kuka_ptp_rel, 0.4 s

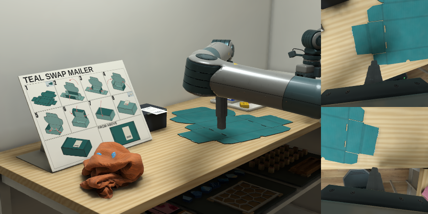R joints 132 57 -127 127 -72 76 -107, 467 -309 73, 0 3 -100, -22 -98 -3, 0. L joints 99 28 -91 99 -80 90 -124, 599 94 64, -2 -5 -100, -26 -96 6, 0. Torso joints 529. Base. Camera -263 1480 554, 61 -75 -26, -77 -63 1

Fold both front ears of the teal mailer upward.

R: PTP_REL {A1 -7.27, A2 -4.53, A3 2.11, A4 -1.33, A5 -4.60, A6 -3.85, A7 6.09}
L: PTP_REL {A1 -1.50, A2 0.56, A3 -0.64, A4 0.57, A5 -1.57, A6 -1.16, A7 -0.11}
L: GRIP(0.2)
SET_torso({t1 0.8})
